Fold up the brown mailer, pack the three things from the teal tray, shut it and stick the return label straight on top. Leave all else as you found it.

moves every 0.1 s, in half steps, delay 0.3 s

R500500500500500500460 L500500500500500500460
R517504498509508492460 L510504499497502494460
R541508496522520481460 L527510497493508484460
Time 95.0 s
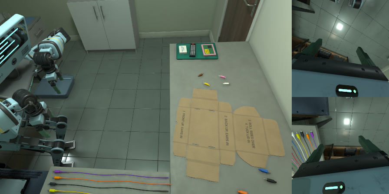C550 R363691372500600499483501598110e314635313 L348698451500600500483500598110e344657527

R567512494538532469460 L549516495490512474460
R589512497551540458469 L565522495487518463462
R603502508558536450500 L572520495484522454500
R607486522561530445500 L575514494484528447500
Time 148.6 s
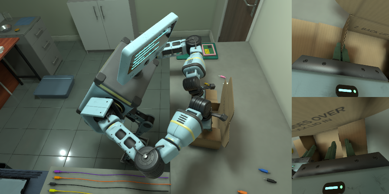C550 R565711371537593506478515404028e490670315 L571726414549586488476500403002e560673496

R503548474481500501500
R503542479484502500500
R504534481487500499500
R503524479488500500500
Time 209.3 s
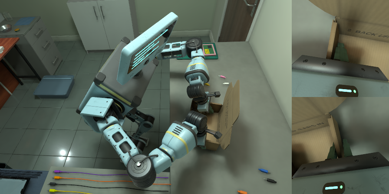C550 R555725353528596492469501405018e482672308 L576728407551586496468515406000e559670484

L490476485484498512500e500490512
L482438487486496517500e496472516
L471410498492498523500e493462512
L473402512496498523500
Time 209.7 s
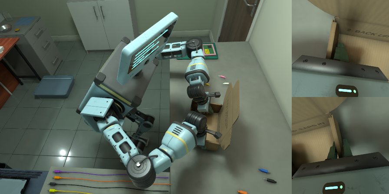C550 R556725353528596492469501405015e482673307 L575728406548587495468512406000e559670484

R500502500 L474410529500500521500
L482420556502500513500
L490438582502502505540
R499494502 L503454596502510501540
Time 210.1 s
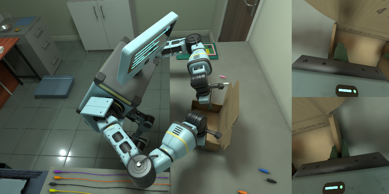C550 R556725353528596491469500405008e482672308 L570711406534593490469501405000e558663488

R500486500 L515466603503520502540
R500482500 L528480601507530504540
R500482500 L539494598509538505540e484518590
R500482500 L546502602510546506540e479524589
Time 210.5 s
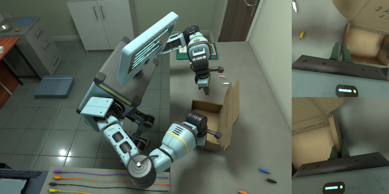C550 R556725353528596491469500405008e482672308 L568697421529595490466500406019e556658502

R502480501 L549502608512550507540e476524583
R504478505 L551502609510550506533
R505480507500502500500 L551502609510552506500
R509486517501504498500 L551502609512552507500
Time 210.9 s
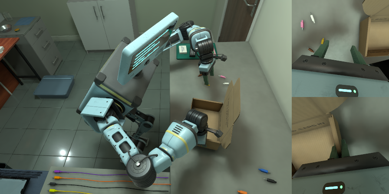C550 R556721353528596492469501405008e482671308 L576695443523597488441504419077e553662523

R516490525503506499500 L551502609512552507500
R518496529502508501500 L551502609510552506500
R518498529500508500500 L552502612510552506500e482504529
R517500530500506500500 L550502611511552504500
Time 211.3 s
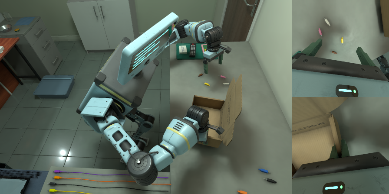C550 R557717355528596491468501405008e483669309 L587695467513598489415506447110e547668538

R517500528501506498500 L549502608511552504500
R516500525501506498500 L550502606510552506500
R513500521501506498500 L547502600510548506500
R509500517 L537500581510538503500
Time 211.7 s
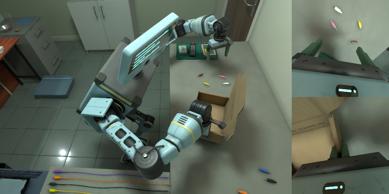C550 R561716361527596490463501407008e489668314 L598695491505600493401504483110e543670544

R507500511500502500500 L525500553508528502500
L514500524
L505500507
L500498500501500498500
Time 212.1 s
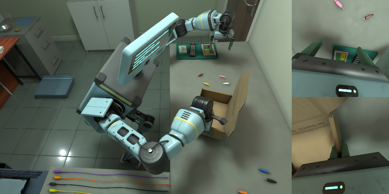C550 R564716366527596489459501409008e493668318 L607695512500600498402500517110e544670544

hold
hold
hold
hold
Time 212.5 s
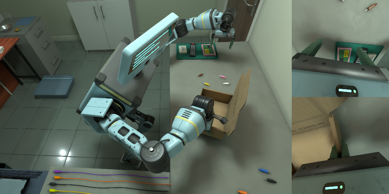C550 R564716366527596488459501409008e494668319 L609695515499600500403499524110e544669543

L497498501
hold
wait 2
B496501505
B483503518
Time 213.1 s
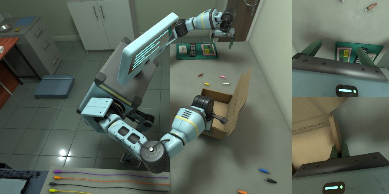C550 R564716366527596488459501409008e494668319 L609695516500600500403500523110e544669544

B469505535
B460505545
R494494506 B462505542
L501500498 B474504528
hold
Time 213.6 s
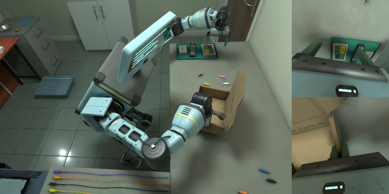C550 R563717376527596490463501407008e495668325 L600695527499600501402499518110e533669552

hold
hold
hold
hold
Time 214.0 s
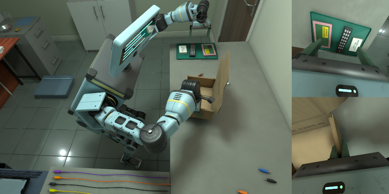C550 R556716394529595492472500404008e495667337 L579695548500600500400500509110e512669566

hold
hold
hold
hold
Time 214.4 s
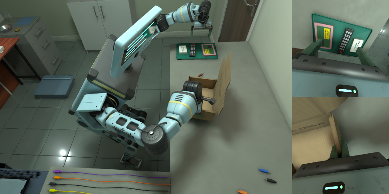C550 R557716393528596492472501404008e495668336 L581695547500600500400500510110e513669565

R500516500 L517516507
R499532502 L538536514500498500500
R500536500 L555554520500496500500
R499528502 L563560522
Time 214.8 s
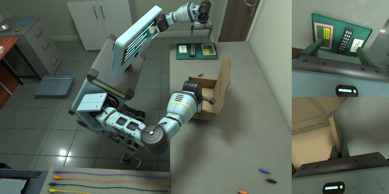C550 R557716393528596492472501404008e495668336 L581695547500600500400500510110e513669565

R500522500 L565562523501496498500
R500518500 L563560522501496498500
L552548518
L536534513501498498500
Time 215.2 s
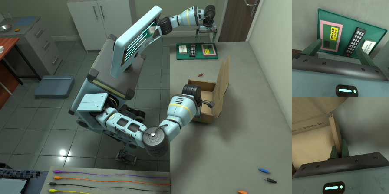C550 R557723393528596492472501404008e495671336 L594707551499600500400499508110e519672559

L518516508
hold
hold
hold
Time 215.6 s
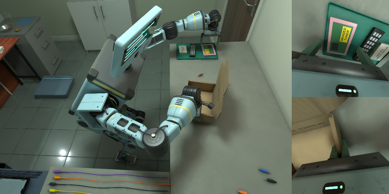C550 R557725393528596492472501404008e495672335 L603716555500600500400500505110e527674546

R502502501500500500537 L500520500
L500538500
R499496502 L500544500
R497484501 L498538499
R487464502 L496530500
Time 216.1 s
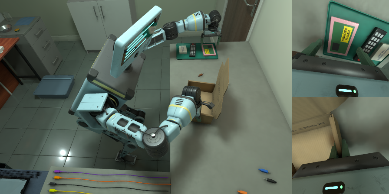C550 R557725393528596492472500404017e495672336 L603717555500600500400500505110e528675545

R477444508 L493524501
R468424512 L487516499
R464416512e487452502 L483510502
R469428510 L487512502
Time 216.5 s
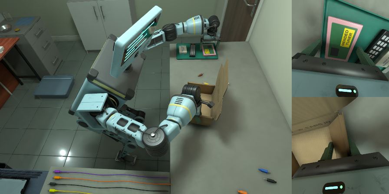C550 R556722393528596492472501404045e495670335 L603726555500600500400500505110e526679549

R478450506 L493516501
R489476503 L498514499
hold
hold
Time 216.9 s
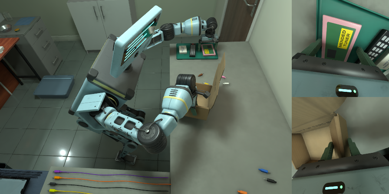C550 R549705396529595492472501404045e492662335 L600729555501600500400501505110e523681554

R502500501
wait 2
L502498501
L502492501500500500497
hold
L501496498500500500497
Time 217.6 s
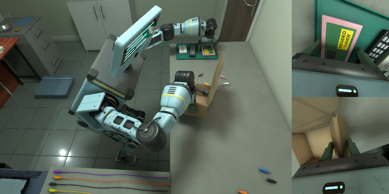C550 R548702396528596493472501404045e492660336 L600730555500600500400500505110e523682555

hold
L500500500500500500497
hold
L500500500500500500497
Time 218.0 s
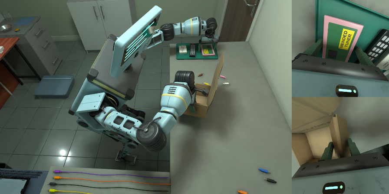C550 R548702396528596493472501404045e492660336 L600729555500600500400500505104e523681554

L500500500
L500500500500500500497
hold
L500500500500500500497
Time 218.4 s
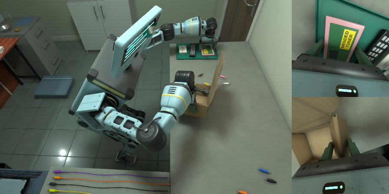C550 R548702396528596492472501404045e492660336 L600729555500600500400500505098e523681554

hold
L500500500500500500497
hold
hold
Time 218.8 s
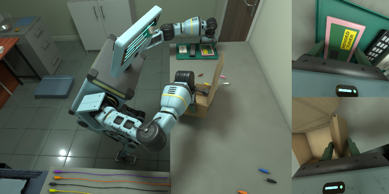C550 R548702396528596492472501404045e492660336 L600729555500600500400500505092e523681554

hold
R500500500500500500497
R500500500500500500509
R500500500500500500497
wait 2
R500500500500500500497
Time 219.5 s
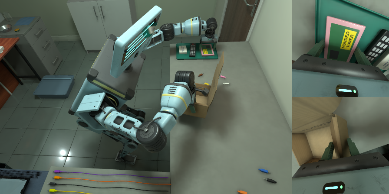C550 R548702396528596492472501404044e492660336 L600729555500600500400500505091e523681554

hold
R500498500500500500497
hold
R500500500500500500497
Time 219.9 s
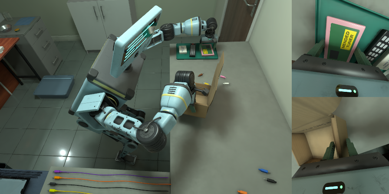C550 R548702396528596492472501404037e492660336 L600729555500600500400500505091e523681554

hold
R500500500500500500497
hold
R500500500500500500497
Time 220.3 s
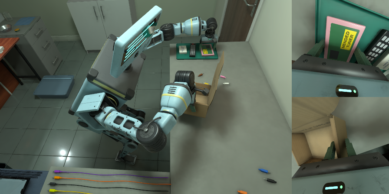C550 R548702396528596492472501404031e492660336 L600729555500600500400500505091e523681554

hold
hold
R504508498499500497497
R511526497498500496500
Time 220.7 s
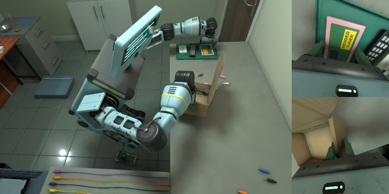C550 R548702396528596492472501404026e492660336 L600729555500600500400500505091e523681554

R517542494496500495497
R519548495495498493500
R519548495495498493497
R518548492494500494500
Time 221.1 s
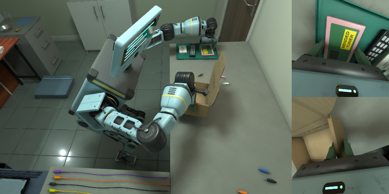C550 R549704396530595491472500404023e492661336 L600729555500600500400500505091e523681554

R517546494494500494497
R514534496496500495500
R505514498498500496497e500500500
R501502498
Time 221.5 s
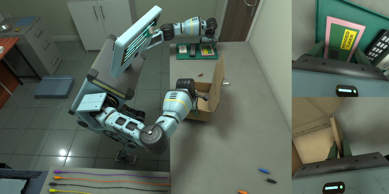C550 R553715394534593487472497404017e494666336 L600729555500600500400500505091e523681554

R500500500500500500497
hold
R500500500
R500508500498500499500
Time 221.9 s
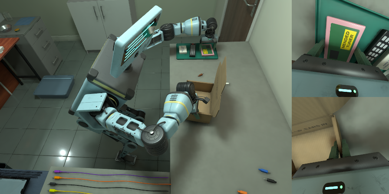C550 R555720393536592485472496404012e495668336 L600729555500600500400500505091e523681554

R500520500
R501528498496500500496
R499530497496500500497
R500538496
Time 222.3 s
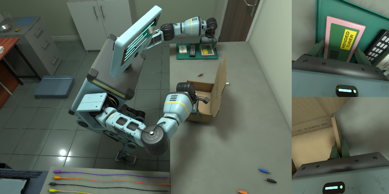C550 R555720394537592486472496404009e495668336 L600729555500600500400500505091e523681554

R500546496491500500500
R500552496
R500558496
R500564496
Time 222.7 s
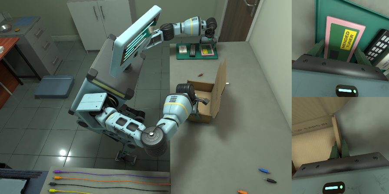C550 R555721394538592488472498404009e495669335 L600729555500600500400500505091e523681554

R500570496
R505504498500500500500 L505504498
hold
hold
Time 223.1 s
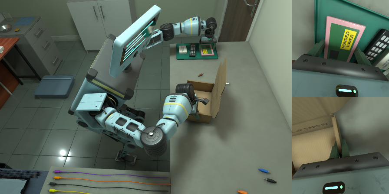C550 R555721394539591487472498404009e495670335 L599729555500600500400500505091e523681554

hold
hold
R500500500500500500500
hold
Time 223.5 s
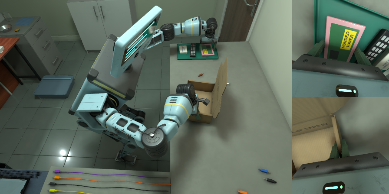C550 R556721394539591488472499404009e495670335 L600729555500600500400500505091e523681554

hold
hold
hold
hold
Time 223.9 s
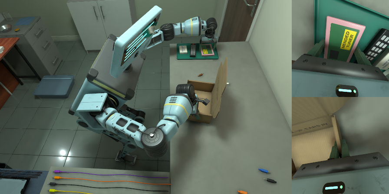C550 R556721394539591488472499404008e494670335 L600729555500600500400500505091e523681554

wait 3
R500500500500500500506
hold
hold
R500500500500500500497
hold
hold
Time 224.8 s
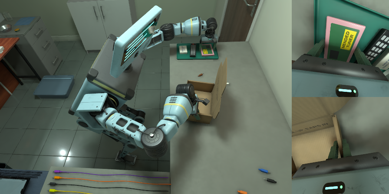C550 R556721394539591488472500404015e494670335 L600729555500600500400500505091e523681554

R501506498
R501520498497500501500
R501530498495500502500
R501532498495500502503
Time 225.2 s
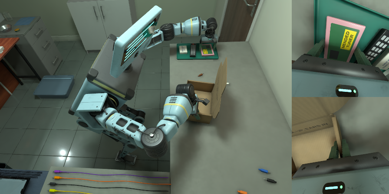C550 R556721394539591489472500404012e494670335 L600729555500600500400500505091e523681554

R500526500
R500514500
hold
R500506500500500500495
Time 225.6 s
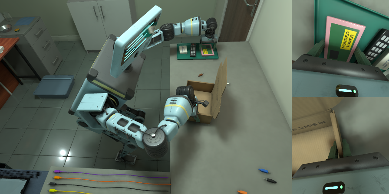C550 R556726393538591486472497404015e495672335 L600729555500600500400500505091e523681554

hold
hold
hold
R501510498
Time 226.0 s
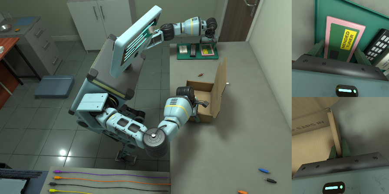C550 R556727394538591486472497404011e495673335 L600729555500600500400500505091e523681554

R501516498
R501520498
R503502499500500500500
hold
R503500499
hold
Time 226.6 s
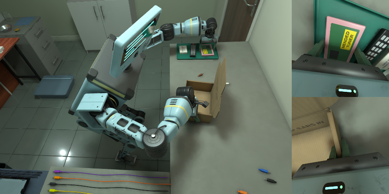C550 R556727394538591487472498404011e495673335 L600729555500600500400500505091e523681554

hold
R500502500
R500506500
R500514500
R500520500497500498500
R500526500
R500526500
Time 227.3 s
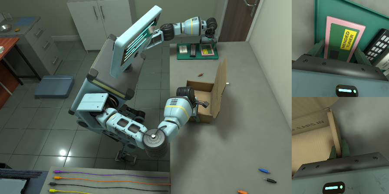C550 R556727394538592487472498404010e495673335 L600729555500600500400500505091e523681554

hold
hold
R500516500
R500508500497500498508
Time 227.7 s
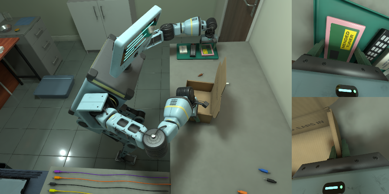C550 R556727394538591487472498404011e495674335 L600729555500600500400500505091e523681554

R501504498497500498500
R501502498497500498532
R501498498
R501496498
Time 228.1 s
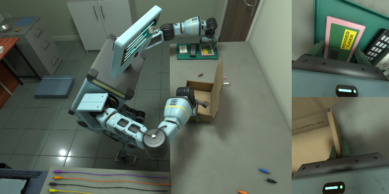C550 R556727394538592487472498404010e495674335 L600729555500600500400500505091e523681554

R501494498
R500494500
hold
hold
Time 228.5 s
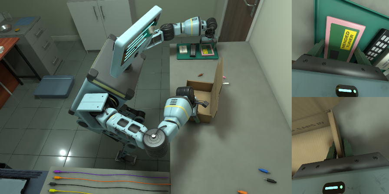C550 R556727394538591486472497404029e495673335 L600729555500600500400500505091e523681554

hold
R500476500500500500503 L500480500
R495448502501500503500 L499456497
R478426506503500506500 L495430484
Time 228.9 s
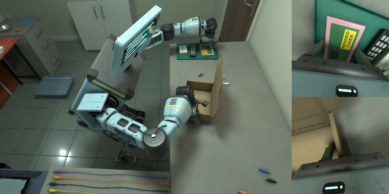C550 R556726394539591486472497404042e495673335 L600729555500600500400500505091e523681554

R465416510507498513500e487452499 L490416469
R463420504507490513500e484458496 L484412452500502500500
R471432498506480510500e480472486 L477420432500504500500
R482456487503472506500 L467448408500506500500
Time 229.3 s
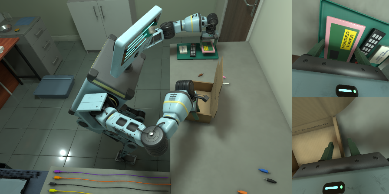C550 R553714395536593488473498404045e494668335 L599718553500600500400500505091e524677554

R493472480502466504500 L461476391500508500500
R501482478502460501500 L456490383499508502500
R503486474501454498500e487508486 L455494380499510502500e504492493
R504484468501444498500e472516468 L454496378500510500500e508482486
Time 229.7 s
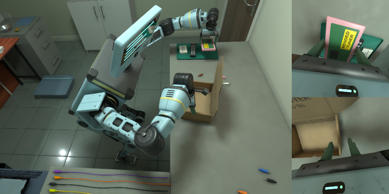C550 R547701393531595496489500401045e490662333 L593704536501600500400500509091e522671554

R506480462503436499500e470518464 L454496378500510500500e513488473
R506480457501432498500 L453496375499510502500e518488464
R506482460502432497500 L456496379499510502500e519486458
R506482460502432497500 L455496380497510501500e520478452
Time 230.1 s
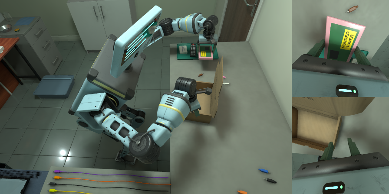C550 R548697387530595509527501404045e485664326 L583703510501600501401500516091e523670553

R506480460501432498500 L454496378497510501500e521474443
R505482466501442498500 L458496382500508500500
R506488473501452498500 L460500383500506500500
R509488475499460497500 L466500389
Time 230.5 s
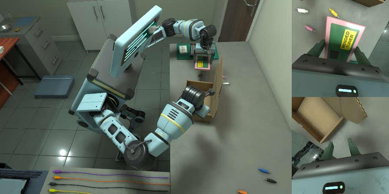C550 R550693378524594524570501429045e480668321 L573702484500600500403500523091e527667544

R516488475499462497500 L470504391499502502500
R535484471501466498500 L473504393
R551482471501474498500 L477506395e507488414
R557484477500484500500 L477506395
